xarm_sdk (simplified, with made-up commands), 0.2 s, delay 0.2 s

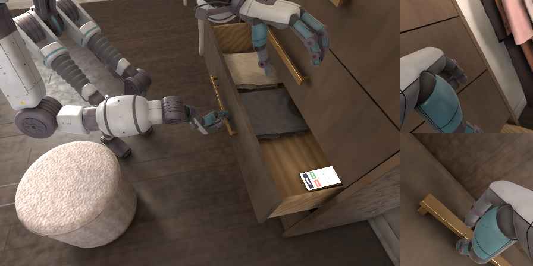R 620 133 490, 50 86 -7, -3 -6 -100, 13, tips 22 39 153, 29 70 154, 5 74 154. L 800 57 892, 59 -6 -81, -81 -7 -58, 91, tips 22 -2 153, 30 -114 155, 6 -114 154. Camera 869 -420 1231, -32 47 -82, 83 56 -1
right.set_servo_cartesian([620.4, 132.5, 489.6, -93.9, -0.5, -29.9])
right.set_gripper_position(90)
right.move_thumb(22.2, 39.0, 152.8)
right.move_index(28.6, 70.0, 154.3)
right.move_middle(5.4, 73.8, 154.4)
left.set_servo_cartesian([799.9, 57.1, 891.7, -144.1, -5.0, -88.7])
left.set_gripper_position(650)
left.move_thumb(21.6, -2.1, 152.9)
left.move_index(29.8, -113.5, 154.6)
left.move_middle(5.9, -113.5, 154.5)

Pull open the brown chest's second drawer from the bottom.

right.set_servo_cartesian([551.7, 63.7, 488.7, -93.7, -0.2, -29.8])
right.set_gripper_position(0)
right.move_thumb(25.5, 71.2, 140.0)
right.move_index(28.7, 48.0, 144.6)
right.move_middle(6.5, 62.1, 149.3)
left.set_servo_cartesian([798.8, 56.4, 893.0, -144.0, -5.0, -88.7])
left.set_gripper_position(651)
left.move_thumb(21.7, -1.8, 152.9)
left.move_middle(5.9, -113.8, 154.4)
